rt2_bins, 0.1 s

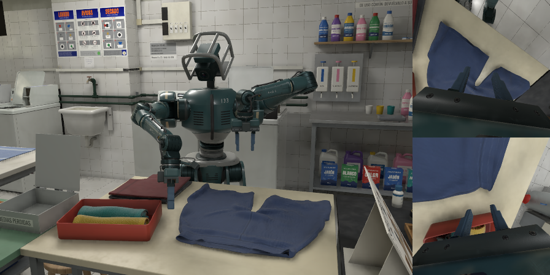R 690 -166 915, 35 -2 -94, 93 12 34, 40. L 384 124 1030, 0 0 -100, 3 100 0, 49. Base. Camera 1827 -70 1397, -98 2 -22, 3 100 -2

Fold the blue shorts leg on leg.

0 128 130 128 122 128 139 155 126 121 123 128 128 124 140 128 128 128
